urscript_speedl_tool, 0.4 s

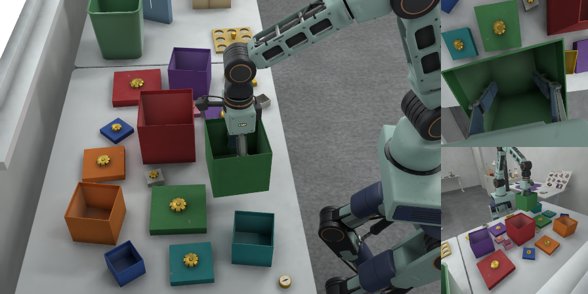R 38 888 844, 0 100 0, -17 0 99, 93. Base. Camera 1857, 0 71 70, 100 0 0

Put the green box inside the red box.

speedl(in_tool([0.000, 0.000, 0.000, 0.00, 0.00, 0.00]), a=5)
rq_move(81)
set_base([0.023, -0.004, 0.027])
